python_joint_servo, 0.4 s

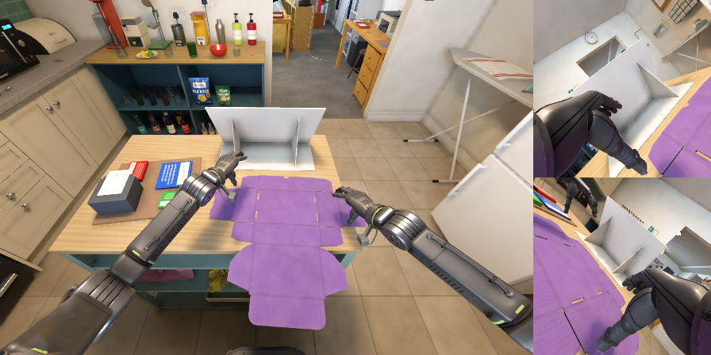R joints 6 55 -28 112 28 -29 25, 514 -238 942, 37 15 -92, 85 34 40, 81, tips 13 -10 103, 18 89 104, 3 90 105, -11 90 102, -24 88 86. L joints 28 24 -35 90 17 -30 20, 644 94 980, 52 -24 -82, -76 31 -57, 81, tips 13 10 103, 18 -89 104, 3 -90 105, -11 -90 102, -24 -88 86. Torso joints 823. Base. Head 0 47. Camera 133 0 1493, 68 0 -73, 0 -100 0
right.servo_j([0.107, 0.955, -0.488, 1.959, 0.486, -0.504, 0.445])
right.gripper.move(0.081)
right.move_thumb(0.013, -0.010, 0.103)
right.move_index(0.018, 0.089, 0.104)
right.move_middle(0.003, 0.090, 0.105)
right.move_ring(-0.011, 0.090, 0.102)
right.move_little(-0.024, 0.088, 0.086)
left.servo_j([0.494, 0.419, -0.618, 1.572, 0.294, -0.519, 0.353])
left.gripper.move(0.081)
left.move_thumb(0.013, 0.010, 0.103)
left.move_index(0.018, -0.089, 0.104)
left.move_middle(0.003, -0.090, 0.105)
left.move_ring(-0.011, -0.090, 0.102)
left.move_little(-0.024, -0.088, 0.086)
torso.move(0.823)
base.move(0.000, 0.000, 0.000)
head.move(0.001, 0.819)

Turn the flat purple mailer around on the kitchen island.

right.servo_j([0.107, 0.954, -0.488, 1.958, 0.485, -0.504, 0.445])
left.servo_j([0.467, 0.414, -0.594, 1.577, 0.262, -0.523, 0.340])
